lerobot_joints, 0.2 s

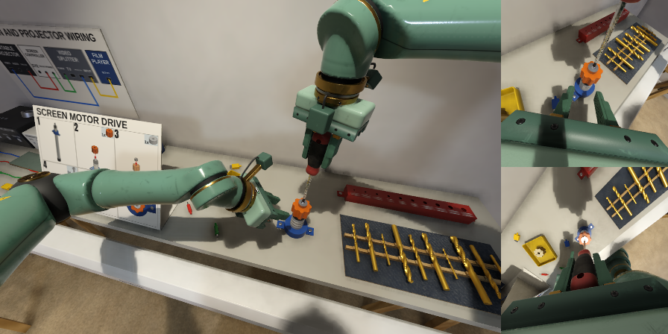R joints 124 24 -103 97 -98 104 -106, 453 -83 274, -1 0 -100, -60 -80 1, 32. L joints 71 34 -81 123 -150 65 12, 428 -24 125, 34 -63 -69, -88 -47 0, 38. Torso joints 344. Base. Camera 145 10 525, 72 9 -69, 12 -99 0
{"right_j1.pos": 123.7, "right_j2.pos": 24.1, "right_j3.pos": -103.4, "right_j4.pos": 97.2, "right_j5.pos": -97.6, "right_j6.pos": 103.6, "right_j7.pos": -106.4, "right_grip.pos": 29, "left_j1.pos": 70.5, "left_j2.pos": 33.9, "left_j3.pos": -80.8, "left_j4.pos": 122.9, "left_j5.pos": -149.9, "left_j6.pos": 64.7, "left_j7.pos": 12.4, "left_grip.pos": 34, "t1.pos": 344.1, "forward.pos": 0.0, "left.pos": 0.0, "turn_left.pos": 0.0}

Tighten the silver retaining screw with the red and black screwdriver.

{"right_j1.pos": 122.6, "right_j2.pos": 24.8, "right_j3.pos": -102.4, "right_j4.pos": 97.7, "right_j5.pos": -98.7, "right_j6.pos": 104.1, "right_j7.pos": -78.7, "right_grip.pos": 0, "left_j1.pos": 70.6, "left_j2.pos": 33.9, "left_j3.pos": -80.8, "left_j4.pos": 122.9, "left_j5.pos": -149.9, "left_j6.pos": 64.7, "left_j7.pos": 12.4, "left_grip.pos": 34, "t1.pos": 343.9, "forward.pos": 0.0, "left.pos": -0.1, "turn_left.pos": 0.0}
